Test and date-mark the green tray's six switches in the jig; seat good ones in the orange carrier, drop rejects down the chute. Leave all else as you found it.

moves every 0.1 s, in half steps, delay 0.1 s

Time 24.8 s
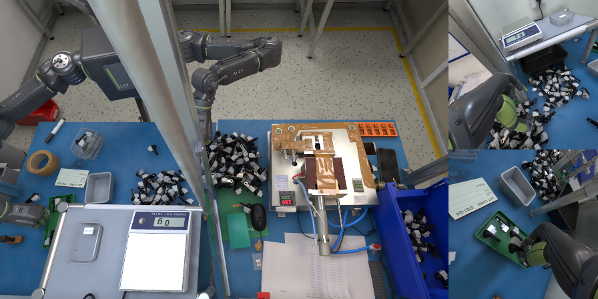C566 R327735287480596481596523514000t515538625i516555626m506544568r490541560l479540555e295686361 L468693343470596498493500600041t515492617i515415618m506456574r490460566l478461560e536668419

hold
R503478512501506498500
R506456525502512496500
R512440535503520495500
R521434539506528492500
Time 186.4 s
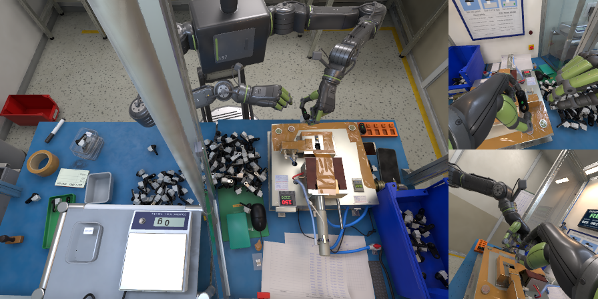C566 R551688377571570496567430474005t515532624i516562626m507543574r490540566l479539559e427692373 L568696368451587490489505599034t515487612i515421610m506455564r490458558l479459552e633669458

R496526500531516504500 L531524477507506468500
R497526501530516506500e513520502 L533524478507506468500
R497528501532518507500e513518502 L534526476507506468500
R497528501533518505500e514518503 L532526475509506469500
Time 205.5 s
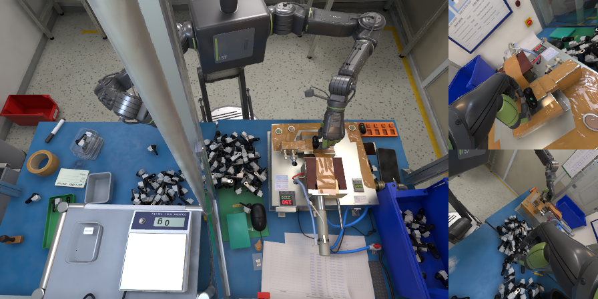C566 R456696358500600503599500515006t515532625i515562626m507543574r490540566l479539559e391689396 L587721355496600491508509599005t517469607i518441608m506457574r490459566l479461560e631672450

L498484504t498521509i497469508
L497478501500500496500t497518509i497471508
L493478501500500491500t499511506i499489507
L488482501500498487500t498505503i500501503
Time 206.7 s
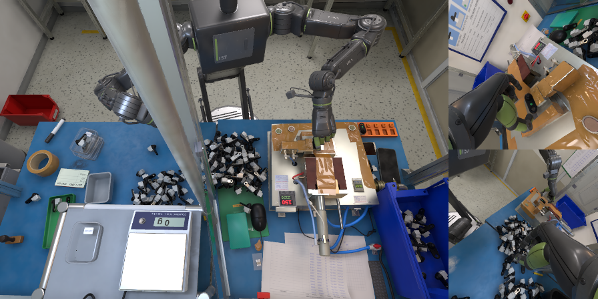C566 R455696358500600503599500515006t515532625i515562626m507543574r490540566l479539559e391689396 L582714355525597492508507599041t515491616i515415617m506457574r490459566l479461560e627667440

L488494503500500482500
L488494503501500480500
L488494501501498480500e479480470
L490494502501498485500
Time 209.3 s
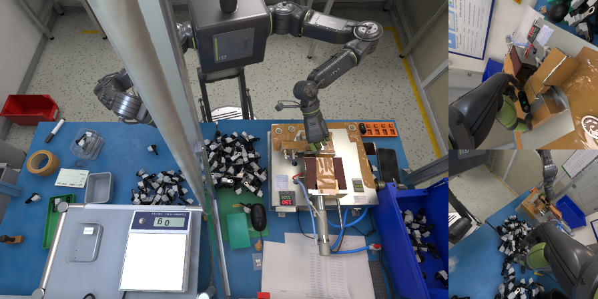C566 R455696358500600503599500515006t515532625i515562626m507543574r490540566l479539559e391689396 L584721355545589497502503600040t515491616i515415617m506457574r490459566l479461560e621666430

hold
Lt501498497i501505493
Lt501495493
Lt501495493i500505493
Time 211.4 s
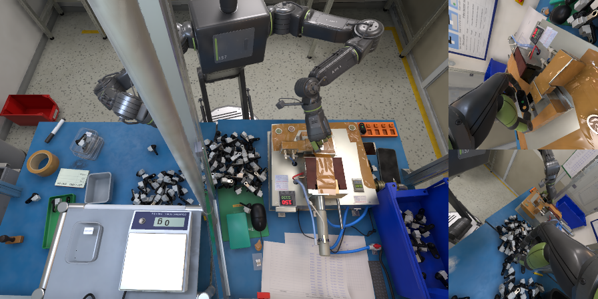C566 R455696358500600503599500515006t515532625i515562626m507543574r490540566l479539559e391689396 L584717355545589497502503600033t515487611i515421610m506456565r490459558l478459553e621663431

L501486503
hold
hold
hold
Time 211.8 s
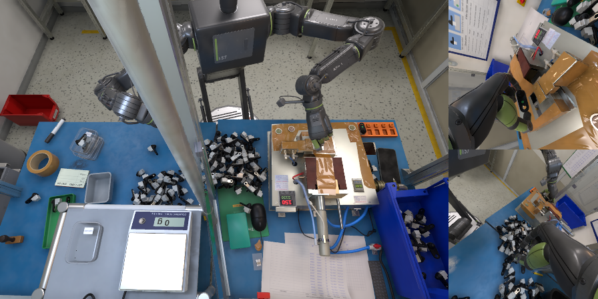C566 R455696358500600503599500515006t515532625i515562626m507543574r490540566l479539559e391689396 L584714355545589497502503600033t515487611i515421610m506456565r490459558l478459553e621662431

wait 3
L523498513499500506500
L549500524499500515500
L575500534498500523500
L592500540498500528500
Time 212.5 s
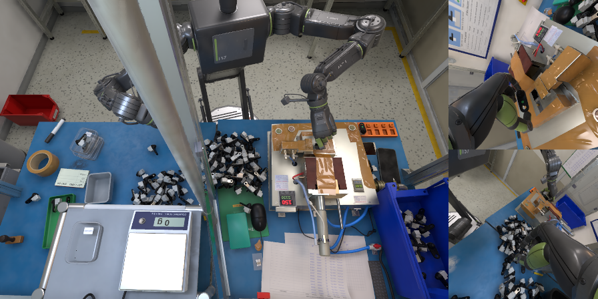C566 R455696358500600503599500515006t515532625i515562626m507543574r490540566l479539559e391689396 L590715358538592497502503600033t515487611i515421610m506456565r490459558l478459553e628666443

L601502545499500530500
L601502545499500530500e526522606
L601500545499500530500
L599500544499500530500
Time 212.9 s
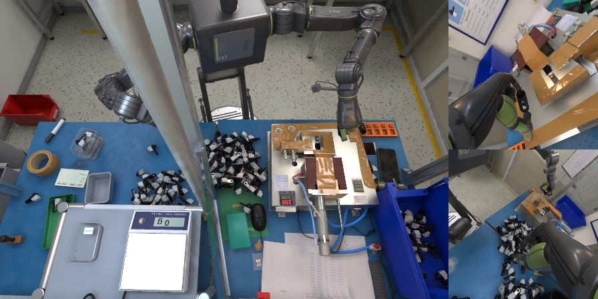C566 R456696358500600502599500514006t515532625i515562626m507543574r490540566l479539559e391689396 L609716366519598496501504600033t515487611i515421610m506456565r490459558l478459553e634670461

L601502545499500530500
L601502545497500530500
L599508544498500528500
L593514543499500529500
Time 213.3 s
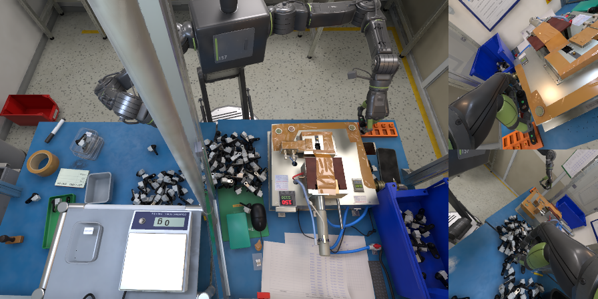C566 R456696358500600503599500514006t515532625i515562626m507543574r490540566l479539559e391689396 L630717375496600495500505600033t515487611i515421610m506456565r490459558l478459553e635675477

L584528538498502526500
L571542532498502521500
L556558527501500516500
L538568518501500512500
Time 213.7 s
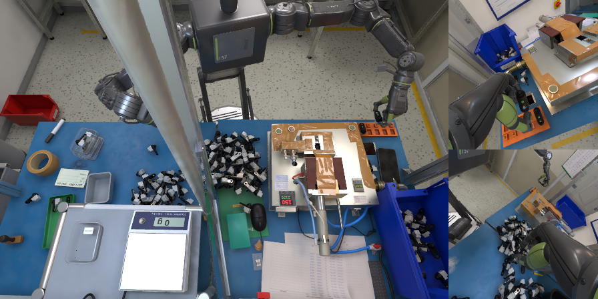C566 R456696358500600502599500515006t515532625i515562626m507543574r490540566l479539559e391689395 L649723383476597494499506600033t515487611i515421610m506456565r490459558l478459553e635678480

L522568510499500506500
L510560507
L503544504499500502500
L499530502
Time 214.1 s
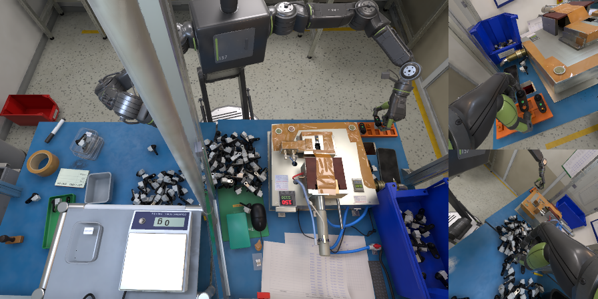C566 R456696358499600503599500515006t515532625i515562626m507543574r490540566l479539559e391689395 L655737385470595494499506600033t515487611i515421610m506456565r490459558l478459553e635680477

L497514501
hold
hold
hold
L499498502
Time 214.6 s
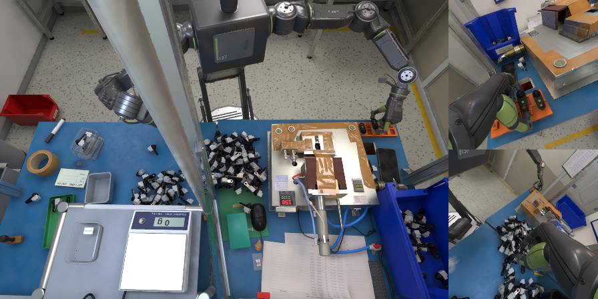C566 R456696358499600503599500515006t515532625i515562626m507543574r490540566l479539559e391689396 L655742385470595494499506600033t515487611i515421610m506456565r490459558l478459553e635681475

hold
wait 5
L496496500
hold
hold
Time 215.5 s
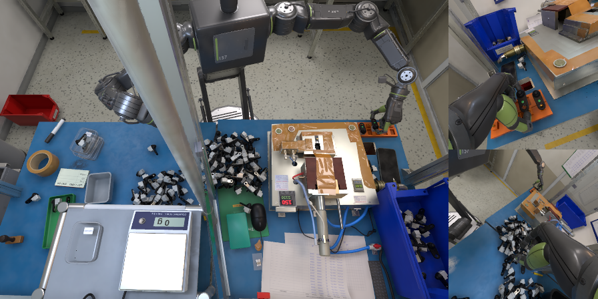C566 R456696358499600503599500515006t515532625i515562626m507543574r490540566l479539559e391689396 L654742385470595494499506600033t515487611i515421610m506456565r490459558l478459553e635681475

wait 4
L497508501498500499500
L496518500495500497500
L496520500
L497514501496500500500
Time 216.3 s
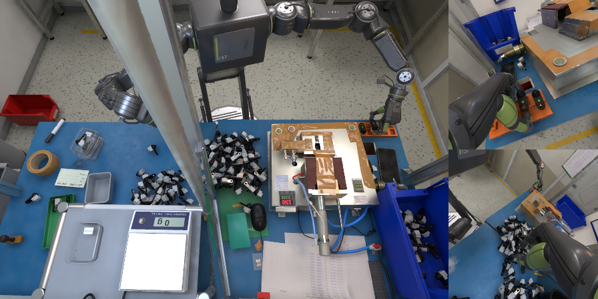C566 R456696358500600503599500515006t515532625i515562626m507543574r490540566l479539559e391689396 L654745385471595492499508600033t515487611i515421610m506456565r490459558l478459553e635681476

L497506501
L497500501
hold
hold
hold
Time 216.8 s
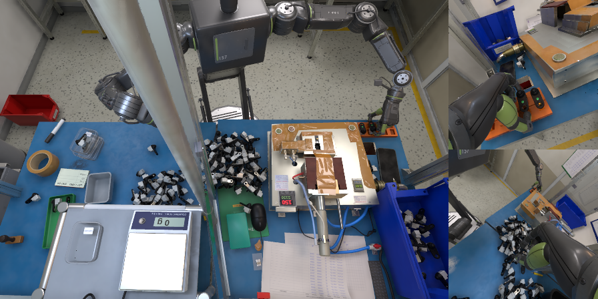C566 R456696358499600503599500515006t515532625i515562626m507543574r490540566l479539559e391689396 L654747384470595490499510600033t515487611i515421610m506456565r490459558l478459553e635682476

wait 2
L497498501
L498502499
L500504500e501496494
L499506502e501494494
L499506502
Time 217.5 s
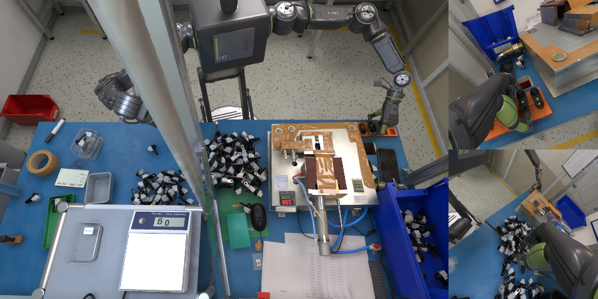C566 R456696358500600503599500515006t515532625i515562626m507543574r490540566l479539559e391689396 L654748384470595490499510600033t515487611i515421610m506456565r490459558l478459553e635681475

L499506502
L497504501
L497504501
hold
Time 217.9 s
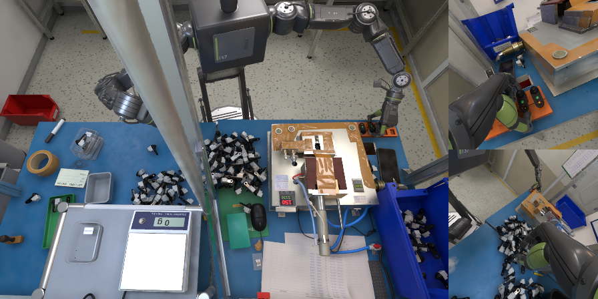C566 R456696358500600502599500515006t515532625i515562626m507543574r490540566l479539559e391689396 L654749384470595490498510600033t515487611i516421609m506456565r490459558l478459553e635681474

hold
hold
hold
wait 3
L497490501
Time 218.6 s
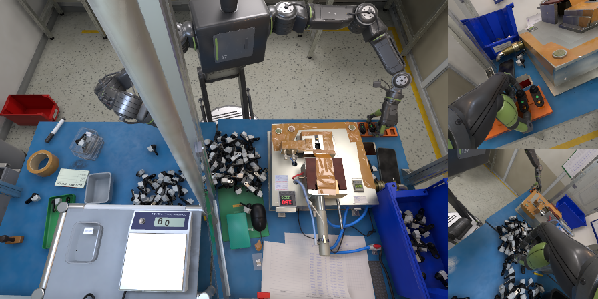C566 R456696358500600503599500515006t515532625i515562626m507543574r490540566l479539559e391689396 L654749384470595490499510599033t515487611i516421609m506456565r490459558l478459553e635681474

L496480503
hold
L499490502
hold
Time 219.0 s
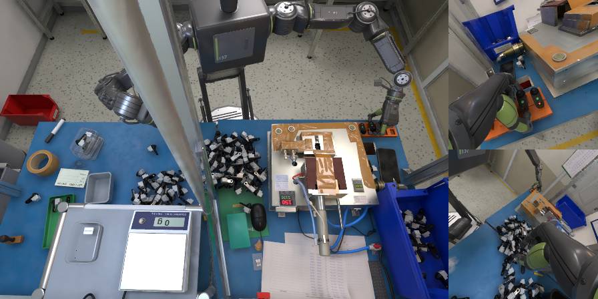C566 R456696358499600503599500515006t515532625i515562626m507543574r490540566l479539559e391689396 L654747384470595491499509600033t515487611i515421609m506456565r490459558l478459553e635681475

hold
hold
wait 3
L497500501499500497500
L497504501500500496500
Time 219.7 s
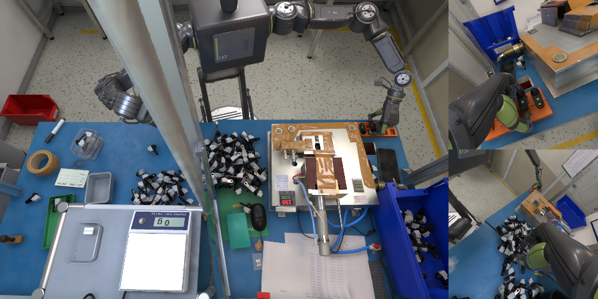C566 R456696358499600503599500515006t515532625i515562626m507543574r490540566l479539559e391689396 L654747384471595490499510600033t515487611i515421609m506456565r490459558l478459553e635681475

L497506501502500496500
L497506501
L497506501
L499506502
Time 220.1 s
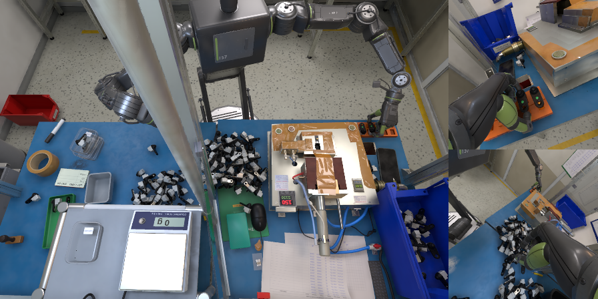C566 R456696358499600503599500515006t515532625i515562626m507543574r490540566l479539559e391689396 L654748384472596491499509600033t515487611i515421609m506456565r490459558l478459553e635681475

L499506502
hold
hold
hold
hold
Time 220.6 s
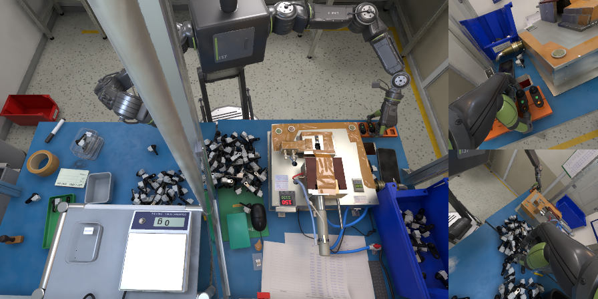C566 R456696358500600503599500515006t515532625i515562626m507543574r490540566l479539559e391689396 L654749384472596491499509600033t515487611i516421609m506456565r490459558l478459553e635681474

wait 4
L499492502
L499484502
L499484502
hold
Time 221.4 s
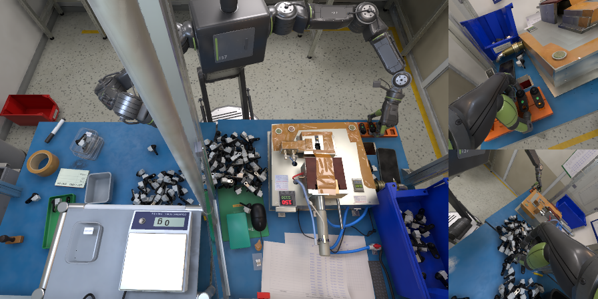C566 R456696358499600503599500515006t515532625i515562626m507543574r490540566l479539559e391689396 L654747384472596491499509600033t515487611i515421609m506456565r490459558l478459553e635681475

hold
hold
hold
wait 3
L499500502503500499500
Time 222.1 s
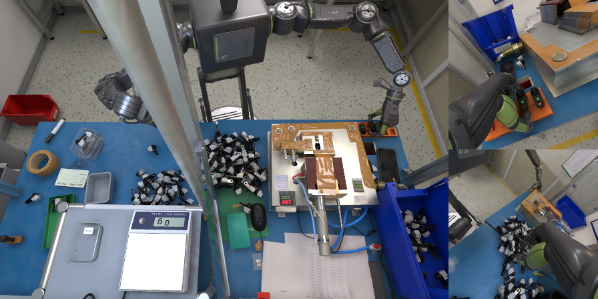C566 R456696358499600503599500514006t515532625i515562626m507543574r490540566l479539559e391689396 L654747384472596491499509600033t515487611i515421609m506456565r490459558l478459553e635681475

L499502502504500500500
L497504501
L497506501
L499506502
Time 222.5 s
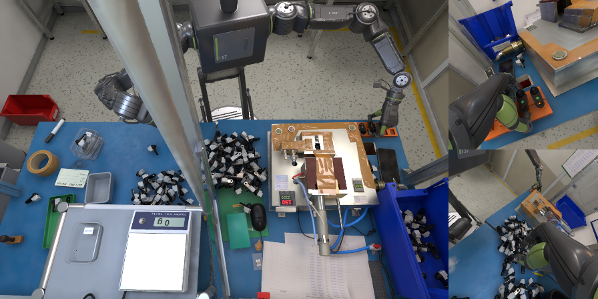C566 R456696358499600503599500515006t515532625i515562626m507543574r490540566l479539559e391689396 L654748384472596493499507600033t515487611i515421609m506456565r490459558l478459553e635681474

L499506502
L498506504
hold
hold
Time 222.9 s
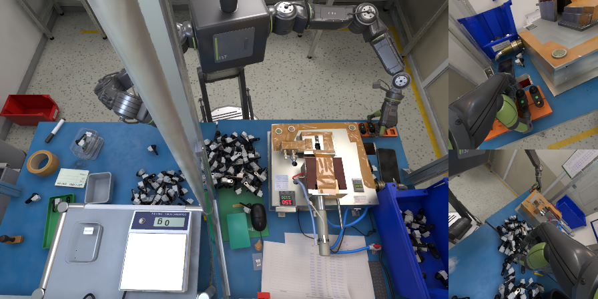C566 R456696358500600502599500515006t515532625i515562626m507543574r490540566l479539559e391689396 L654749384472596493499507600033t515487611i516421609m506456565r490459558l478459553e635681474

hold
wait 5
L499492502
L499484502
L499486502
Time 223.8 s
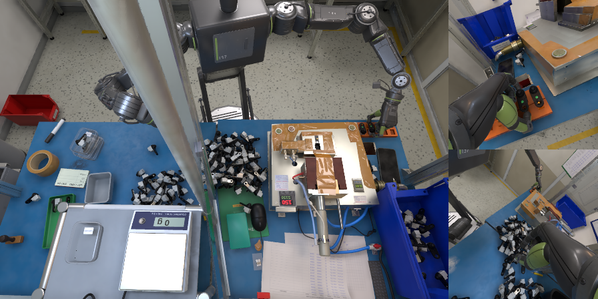C566 R456696358500600503599500515006t515532625i515562626m507543574r490540566l479539559e391689396 L654749384472596493499507600033t515487611i516421609m506456565r490459558l478459553e635681474

hold
hold
hold
hold
hold
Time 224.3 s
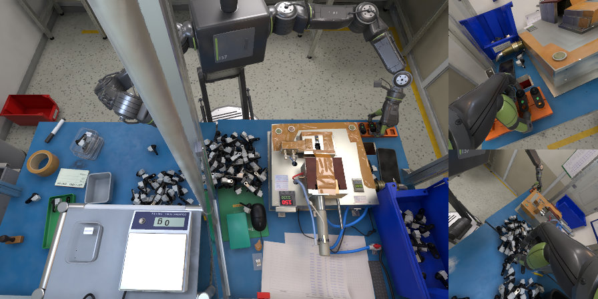C566 R456696358499600503599500515006t515532625i515562626m507543574r490540566l479539559e391689396 L654747384472596493499507600033t515487611i515421609m506456565r490459558l478459553e635681474

hold
L498498504502500501500
L496498505503498504500
L496500503
L499502502
L499504502
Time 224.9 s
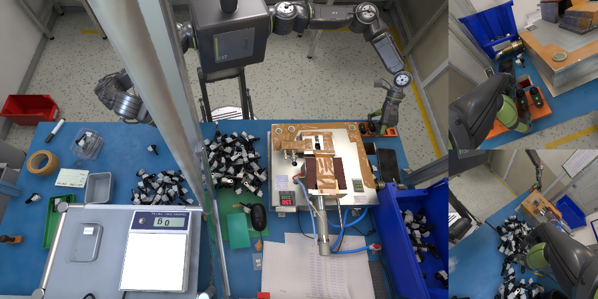C566 R456696358499600503599500515006t515532625i515562626m507543574r490540566l479539559e391689396 L654748384471595494498506600033t515487611i515421609m506456565r490459558l478459553e635681474

L499504502
L499504502
L496504503
L496504503
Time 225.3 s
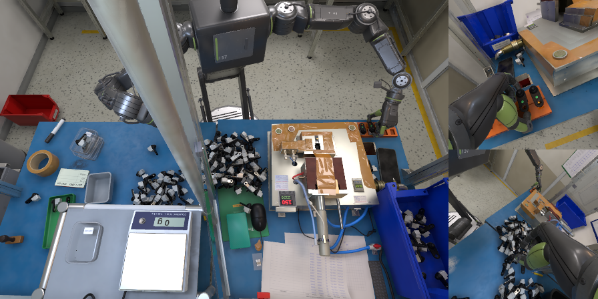C566 R456696358500600503599500515006t515532625i515562626m507543574r490540566l479539559e391689396 L654749384471595494498506600033t515487611i516421609m506456565r490459558l478459553e635681474

L499506502
hold
hold
hold
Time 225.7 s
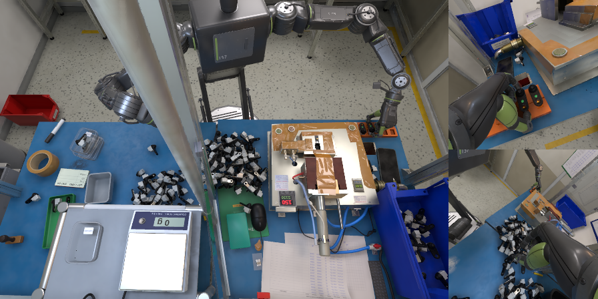C566 R456696358500600503599500515006t515532625i515562626m507543574r490540566l479539559e391689396 L654750385471595494498506600032t515486611i516422609m506456565r490459558l478459553e635682473

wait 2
L499494502
L499492502502500501500
L500490504508500502500
L500490504514500503500
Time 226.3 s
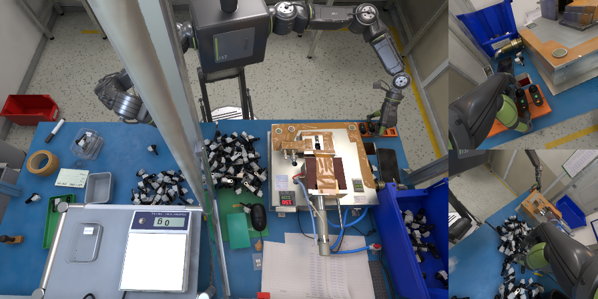C566 R456696358500600503599500515006t515532625i515562626m507543574r490540566l479539559e391689396 L654749385471595494498505600032t515486611i516422609m506456565r490459558l478459553e635681473

L498492504517500502500
L498494504515500501500
hold
hold
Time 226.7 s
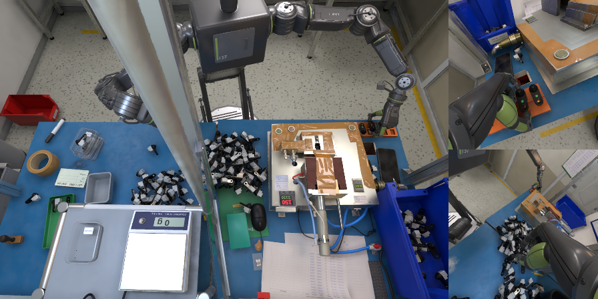C566 R456696358499600503599500515006t515532625i515562626m507543574r490540566l479539559e391689396 L654748386469595505498494600032t515486611i516422609m506456565r490459558l478459553e635681470

hold
hold
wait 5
L497500501501500503500
L497502501502500505500
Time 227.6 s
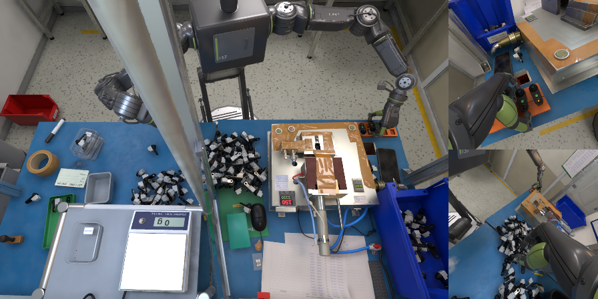C566 R456696358499600503599500514006t515532625i515562626m507543574r490540566l479539559e391689396 L654748386469595506498493600032t515486611i516422609m506456565r490459558l478459553e635681470

L497502501
L497502501
L499504502
L499504502
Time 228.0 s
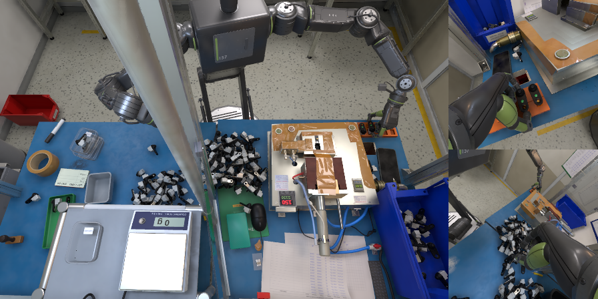C566 R456696358499600503599500515006t515532625i515562626m507543574r490540566l479539559e391689396 L654749386467594507498492600032t515486611i516422609m506456565r490459558l478459553e635681469

hold
hold
hold
hold
hold
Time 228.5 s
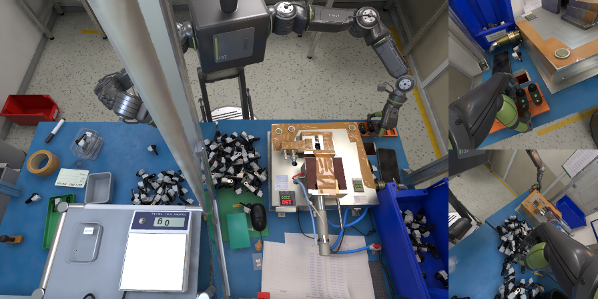C566 R456696358500600503599500515006t515532625i515562626m507543574r490540566l479539559e391689396 L654750386467594507498492600032t515486611i516422609m506456565r490459558l478459553e635681468

L499496502
L501494503501500503500
L501492503501498512500
L500492500499498520500
L500494500498498521500
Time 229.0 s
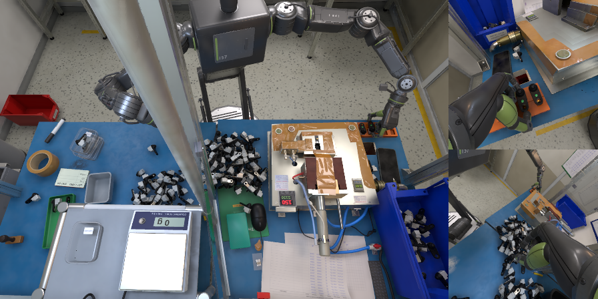C566 R456696358500600503599500515006t515532625i515562626m507543574r490540566l479539559e391689396 L654749386464593507498492600032t515486611i516422609m506456565r490459558l478459553e635682467

L500496500499498520500
hold
L497498501500500504500
hold
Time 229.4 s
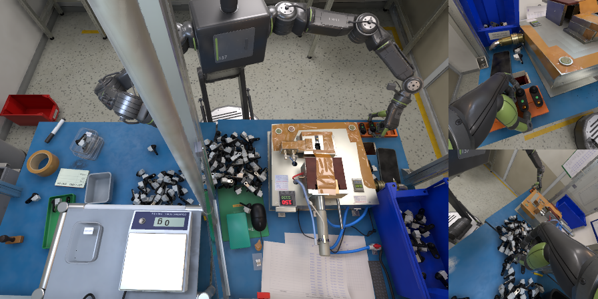C566 R456696358499600503599500515006t515532625i515562626m507543574r490540566l479539559e391689396 L654748385452587506497492600032t515486611i516421609m506456565r490459558l479459553e635684463

hold
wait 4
L496498503
L495498502499500502500
L496500503
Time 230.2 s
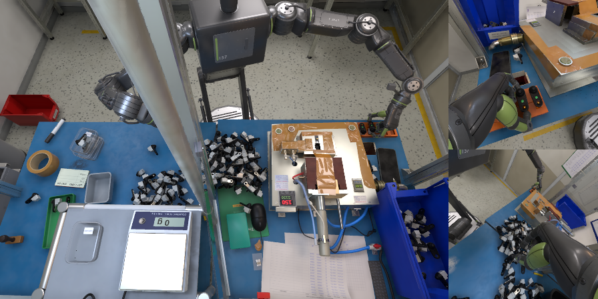C566 R456696358499600503599500514006t515532625i515562626m507543574r490540566l479539559e391689396 L654749385451587506498492600032t515486611i516421609m506456565r490459558l479459553e634684463

L497502501
L497502501
L497504501
L498504499
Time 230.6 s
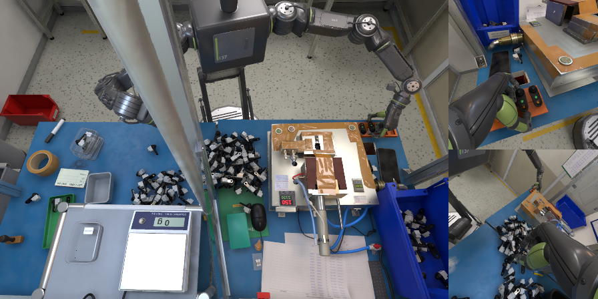C566 R456696358499600503599500515006t515532625i515562626m507543574r490540566l479539559e391689396 L653749385450587506498492600032t515486611i516422609m506456565r490459558l479459553e634684462

hold
hold
hold
hold
hold
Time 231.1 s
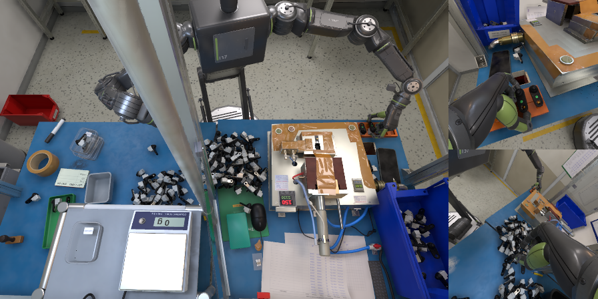C566 R456696358499600503599500515006t515532625i515562626m507543574r490540566l479539559e391689396 L654750385450587506497492600032t515486610i516422609m506456565r490459558l479459553e634685462

hold
L497498501
L499494502
L501490503
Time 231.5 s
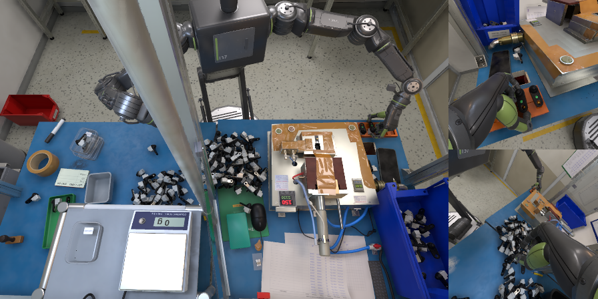C566 R456696358499600503599500515006t515532625i515562626m507543574r490540566l479539559e391689396 L654749385450586506498492600032t515486611i516422609m506456565r490459558l479459553e634685462

L500490504
hold
hold
hold
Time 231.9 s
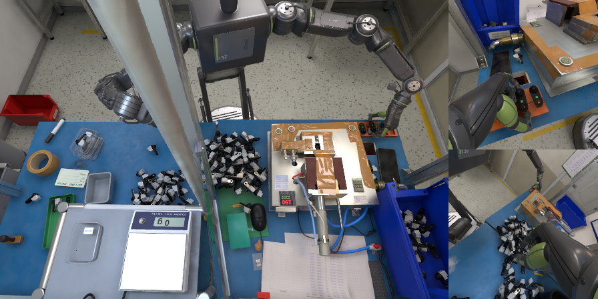C566 R456696358499600503599500514006t515532625i515562626m507543574r490540566l479539559e391689396 L654749385450587506498492600032t515486611i516422609m506456565r490459558l479459553e634684462

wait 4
L497496501499500506500
L496496500500500513500
L497498501502500514500e493524477
L497500501500500513500
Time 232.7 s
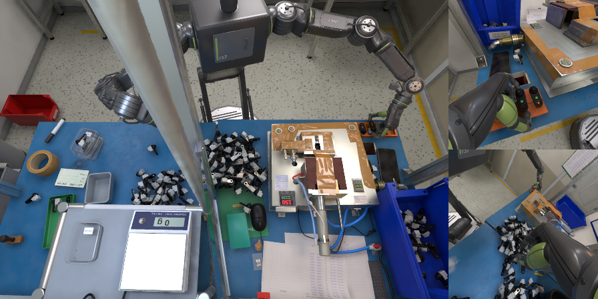C566 R456696358500600502599500515006t515532625i515562626m507543574r490540566l479539559e391689396 L654748385445583506498491600032t515486611i516422609m506456565r490459558l479459553e634687459

L498502504
L499500502
L501500503500500500500
hold
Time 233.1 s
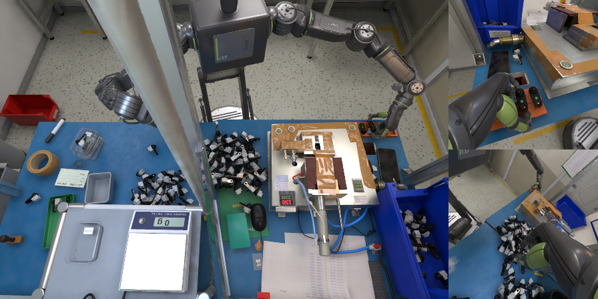C566 R456696358499600503599500515006t515532625i515562626m507543574r490540566l479539559e391689396 L654749385441581506498491600032t515486611i516422609m506456565r490459558l479459553e633689457

L502498501
Le498512495
L499500502
hold
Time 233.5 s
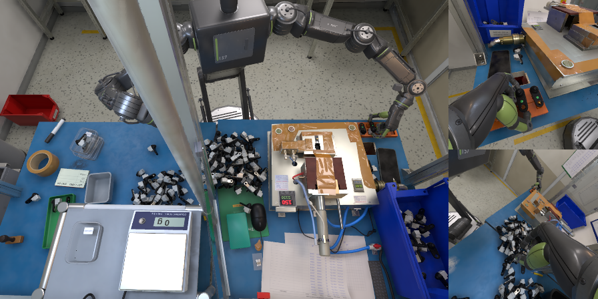C566 R456696358499600503599500514006t515532625i515562626m507543574r490540566l479539559e391689396 L654749385441580506498491600032t515486611i516422609m506456565r490459558l479459553e633690456

L497500501499500497500
L496500500500500496500
L495500502501500485500
L491498500501500476500
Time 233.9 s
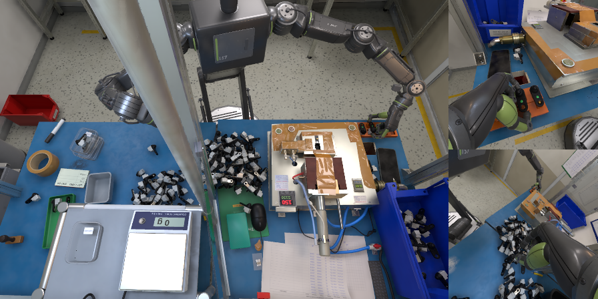C566 R456696358499600503599500515006t515532625i515562626m507543574r490540566l479539559e391689395 L654750385442581506498491600032t515486611i516422609m506456565r490459558l479459553e633690457

L491496500499500475500
L491494500500500478500
L494496499500500487500
hold
